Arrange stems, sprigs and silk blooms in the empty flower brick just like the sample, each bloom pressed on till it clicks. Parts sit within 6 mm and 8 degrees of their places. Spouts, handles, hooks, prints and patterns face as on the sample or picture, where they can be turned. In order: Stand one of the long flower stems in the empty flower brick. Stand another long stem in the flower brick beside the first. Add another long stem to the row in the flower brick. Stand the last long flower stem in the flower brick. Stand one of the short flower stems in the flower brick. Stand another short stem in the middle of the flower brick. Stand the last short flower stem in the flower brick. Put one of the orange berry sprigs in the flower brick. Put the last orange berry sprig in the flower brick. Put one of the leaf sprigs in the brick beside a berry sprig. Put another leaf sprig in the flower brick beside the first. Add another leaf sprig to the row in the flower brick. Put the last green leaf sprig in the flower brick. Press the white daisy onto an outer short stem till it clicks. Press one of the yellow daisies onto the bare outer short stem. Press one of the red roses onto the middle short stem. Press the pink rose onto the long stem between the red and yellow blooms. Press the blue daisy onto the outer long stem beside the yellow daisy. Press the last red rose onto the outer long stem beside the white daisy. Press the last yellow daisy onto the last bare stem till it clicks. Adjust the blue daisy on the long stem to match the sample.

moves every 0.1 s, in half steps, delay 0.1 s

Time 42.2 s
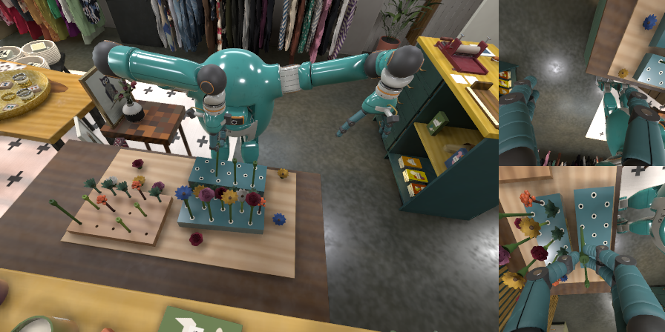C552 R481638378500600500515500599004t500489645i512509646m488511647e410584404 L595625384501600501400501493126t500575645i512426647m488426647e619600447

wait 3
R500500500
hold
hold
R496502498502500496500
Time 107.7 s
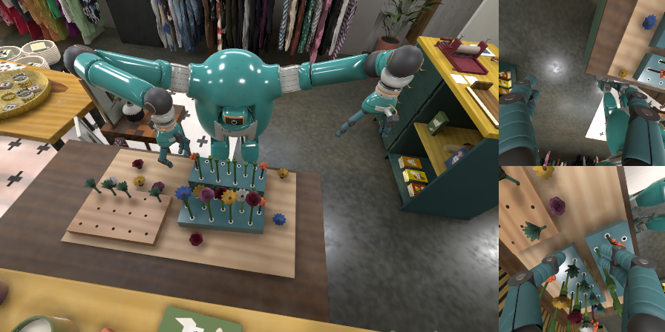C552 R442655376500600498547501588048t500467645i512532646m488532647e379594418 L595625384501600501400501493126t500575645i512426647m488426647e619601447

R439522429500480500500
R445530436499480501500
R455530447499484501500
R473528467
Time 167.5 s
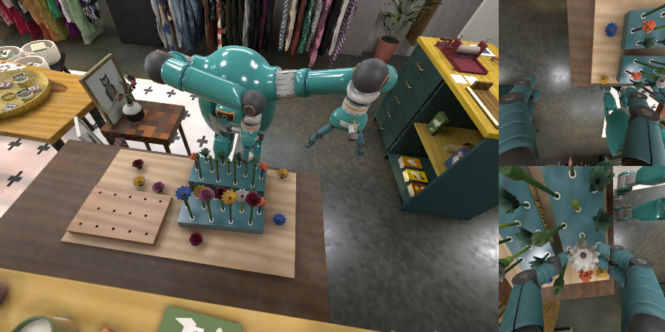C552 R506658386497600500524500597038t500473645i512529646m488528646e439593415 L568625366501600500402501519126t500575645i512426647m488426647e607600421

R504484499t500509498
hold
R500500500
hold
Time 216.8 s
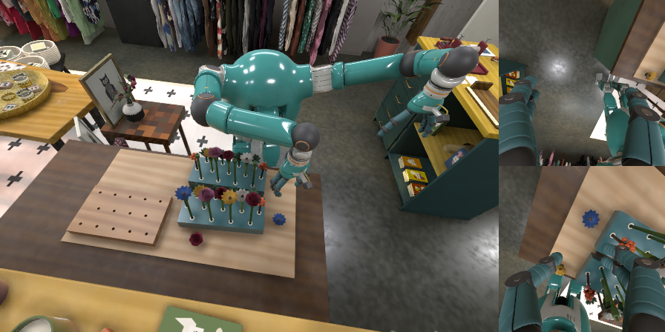C552 R539658353500600501409500458058t500462646i512537646m488537647e473609386 L630625386501600501400501491126t500575645i512426647m488426647e653600449

R496552471497464500500
R493556471499466499500
R493562471499468499500
R491562475499472499500
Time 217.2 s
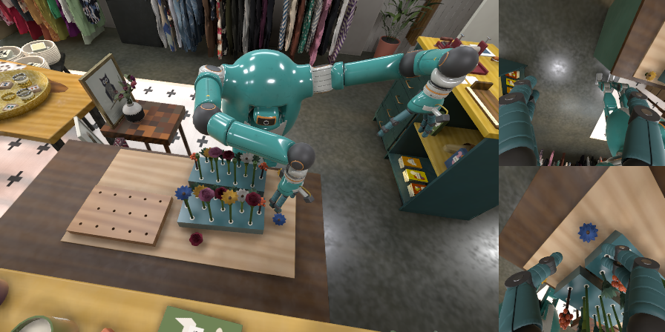C552 R537671345500600500426500433058t500462646i512537646m488537647e474617384 L630625386501600501400501491126t500575645i512426647m488426647e653600449

R494550484500482500500
R498532491500490500500
R500516497
hold
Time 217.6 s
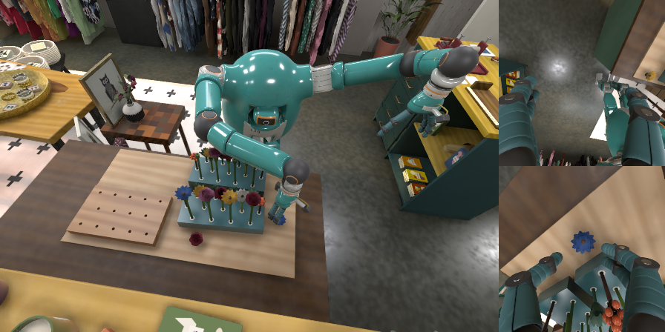C552 R537680342500600500435500424058t500462646i512537646m488537647e474623383 L630625386501600501400501491126t500575645i512426647m488426647e653600449

hold
hold
hold
Re500486503
Re503470506
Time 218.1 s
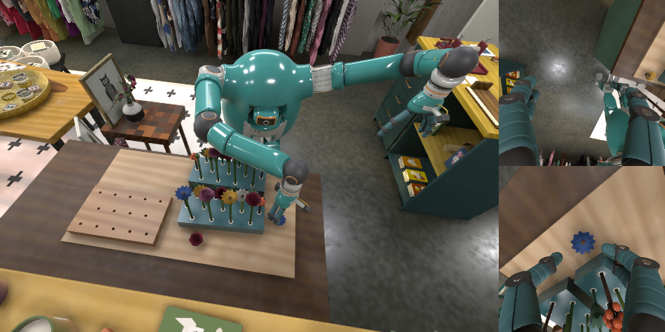C552 R536681342500600500434500425058t500462646i512537646m488537647e474623383 L630625386500600501400501491126t500575645i512426647m488426647e653600449

Re507462507
Re508464509
Re509464510
Re511464512
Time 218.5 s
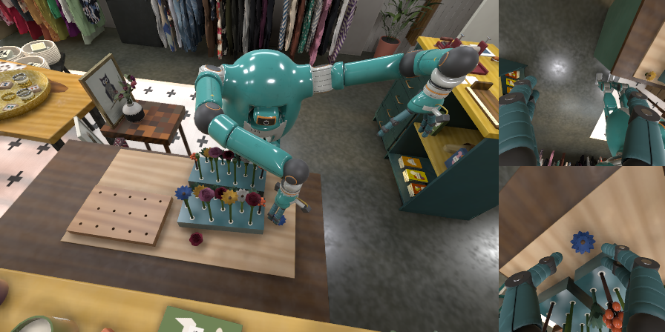C552 R537681342500600500434500424058t500462646i512537646m488537647e475616385 L630625386500600501400501491126t500575645i512426647m488426647e653600449

R499500499e512468511
Re510478508
hold
hold
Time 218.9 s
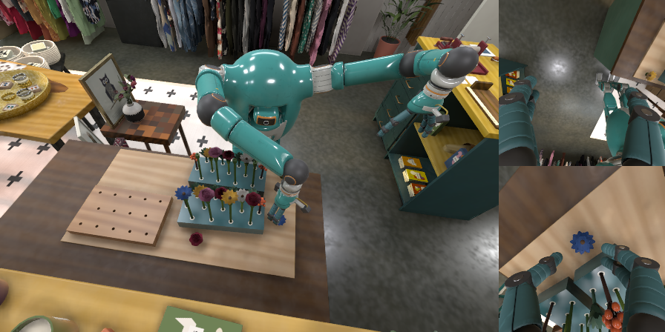C552 R536681342500600500435500424058t500462646i512537646m488537647e477610387 L630625386501600501400501491126t500575645i512426647m488426647e653600449

hold
R501516499
R501534499
R501548499
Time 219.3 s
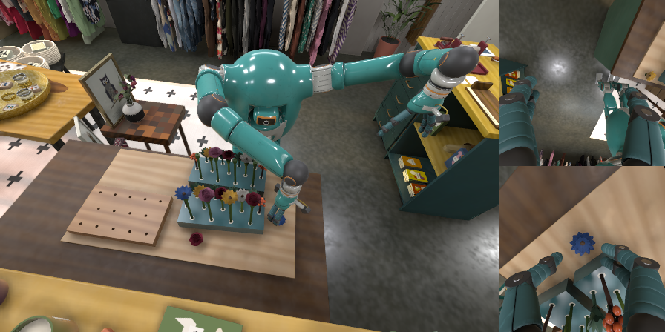C552 R537683342500600500435500424058t500462646i512537646m488537647e478610386 L630625387501600501400501491126t500575645i512426647m488426647e653600449

R500554500499502499500t500504500i500496500m500495500
R500546500t500505500i500495500
R499532501500500500500t500505500i500495500m500494500
R500516500t500505500i500495500m500494500
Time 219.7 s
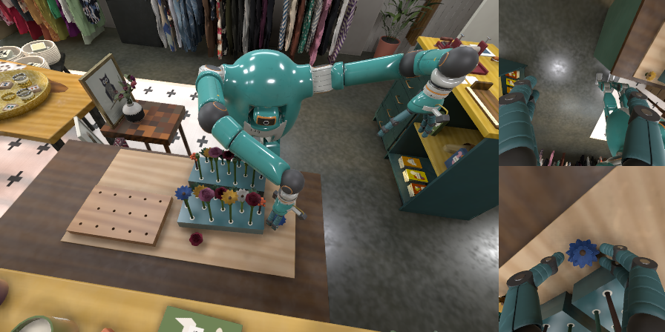C552 R537693342501600500434500425051t500466646i512533647m488533647e478616385 L630625386501600501400501491126t500575645i512426647m488426647e653600449

Rt500505500i500495500m500494500
Rt500505500i500495500m500494500
Rt500501500i500495500m500494500
Rt500504499i500498500m500497499
Rt500509498i500495499m500494498
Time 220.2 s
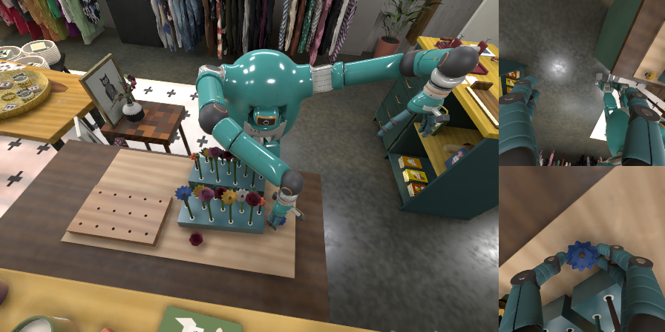C552 R537694342501600500434500425042t500469646i512529647m488528647e478617385 L630625386500600501400501491126t500575645i512426647m488426647e653600450

Rt500515496i500492498m500491497
Ri500491497m500490497
Rt500514496i500489497m500489497
hold
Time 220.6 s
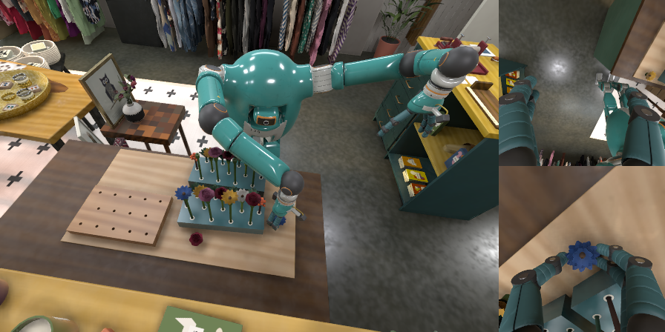C552 R537694342501600500434500425038t500472645i512528646m488527647e478617385 L630625386500600501400501491126t500575645i512426647m488426647e653600449

R500496500
R500482500
R500462500
R500432503500502500500e497458511
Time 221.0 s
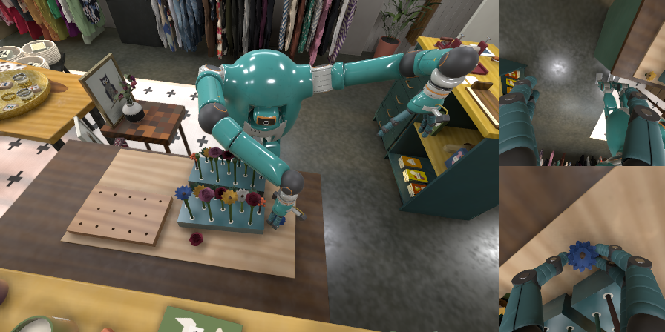C552 R537693342501600500434500425035t500473645i512526646m488525646e478616385 L630625386500600501400501491126t500575645i512426647m488426647e653600449

R498410510e495444515
R495400515500504500500
R492398521500506500500
R484402530501508501500
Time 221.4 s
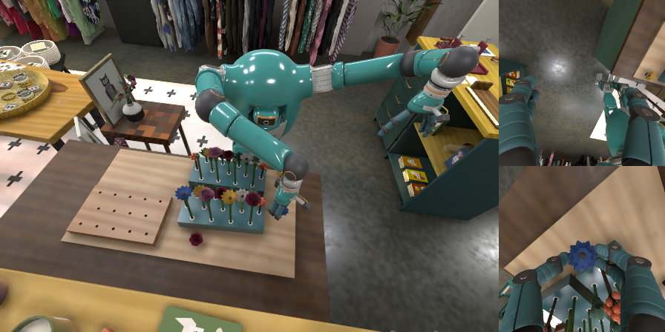C552 R536675344501600499433500426034t500474645i512526646m488524646e476605388 L630625386500600500400500491126t500575645i512426647m488426647e653600450

R480404537500508500500
R468410542500508500500
R458416546503508500500e449444533
R447428548503508500500
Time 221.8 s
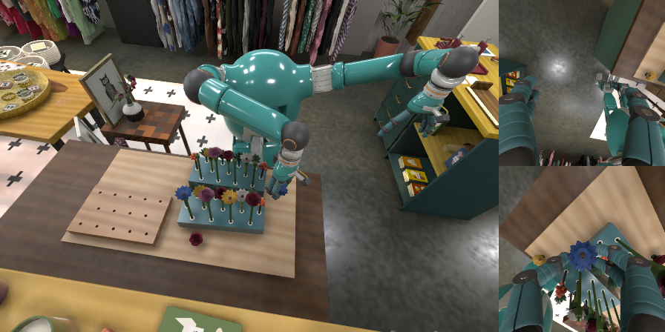C552 R532656350501600499429500430033t500474645i512526646m488524646e468593393 L630625386500600501400500491126t500575645i512426647m488426647e653600449

R434438549501510501500
R423450546500510500500
R414458542501508499500
R409468539503508500500e414484542
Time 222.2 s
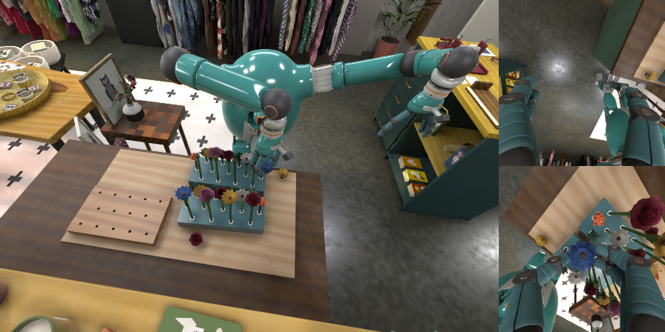C552 R517639362501600499424500435033t500474645i512526646m488524646e452583401 L630625386500600501400500491126t500575645i512426647m488426647e653600450

R406476536501508501500t500511497i500490498m500491498
R403482533501508501500
R402486532501508501500
R402492532501506501500e418514550
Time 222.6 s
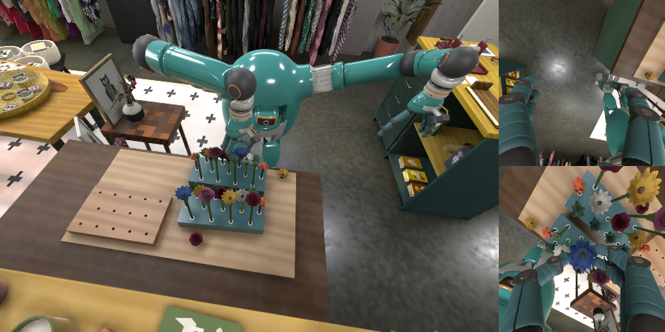C552 R496634370501600499420500440033t500474645i512525646m488523646e433582411 L630625386500600501400500491126t500575645i512426647m488426647e653600449

R401494533501506501500e422518554
R402498535e423526555
R403504536500502500500
R415514537
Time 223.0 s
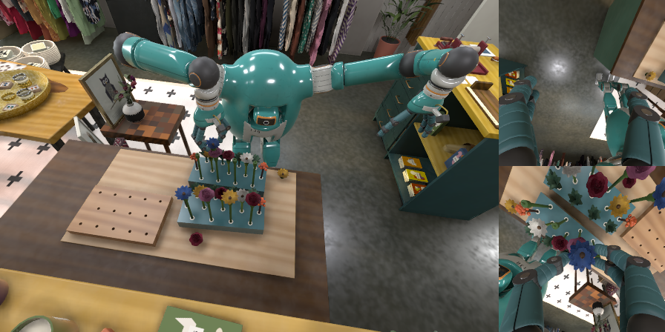C552 R474632377501600499417500444032t500474645i512525646m488523646e415586422 L630625386500600501400500491126t500575645i512426647m488426647e653600449

R430524533503500500500
R458526522
R482524510
R494516503
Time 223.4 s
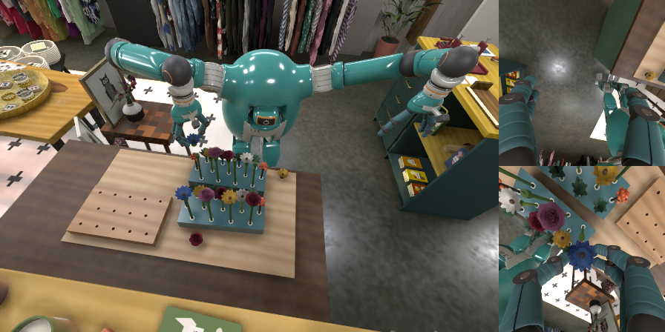C552 R459637384501600500417501444032t500475645i512525646m488523646e403595432 L630625387500600501400501491126t500575645i512426647m488426647e653600450

hold
hold
hold
hold
R507508493
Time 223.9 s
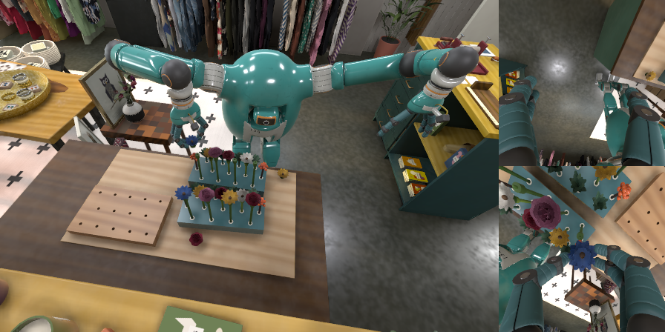C552 R458639385501600500417500444032t500475645i512525646m488523646e402596432 L630625386501600501400501491126t500575645i512426647m488426647e653600450

R515518489
R515526489
R509530492
R504526496
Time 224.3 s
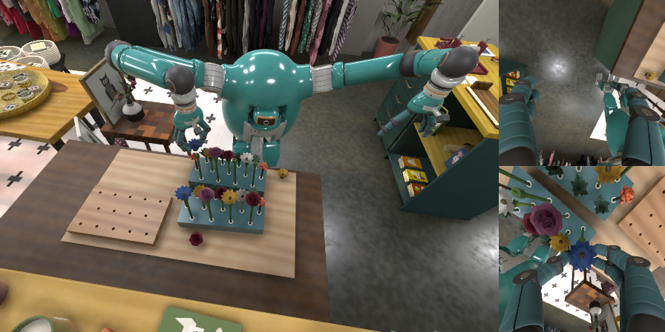C552 R460641383501600500417500444032t500475645i512525646m488523646e403595430 L630625386501600501400501491126t500575645i512426647m488426647e653600449

R500518500
hold
R500502500
hold
